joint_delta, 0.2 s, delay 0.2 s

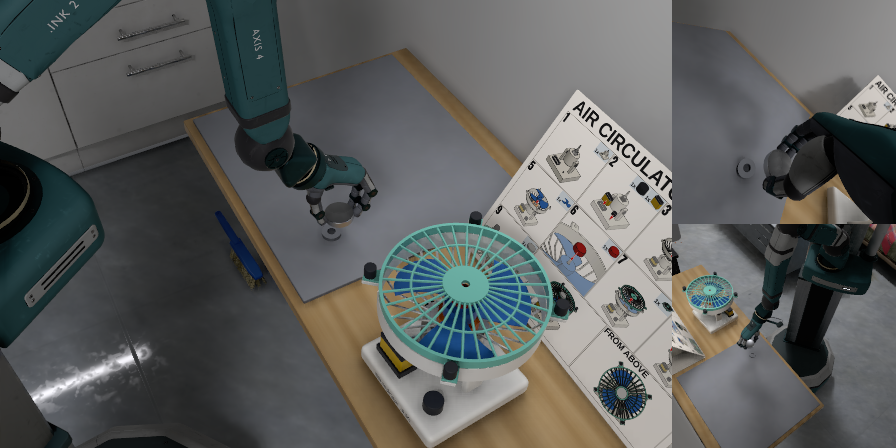R joints 35 50 128 -35 0, 440 -246 85, 1 0 -100, 82 -57 1, 39, tips 15 19 124, 21 72 126, 4 73 126. Torso joints 769. Base. Camera -249 -594 926, 59 30 -75, 45 -89 -1

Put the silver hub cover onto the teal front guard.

R582361536601501485t501513498i500492499m500495499 B500500500
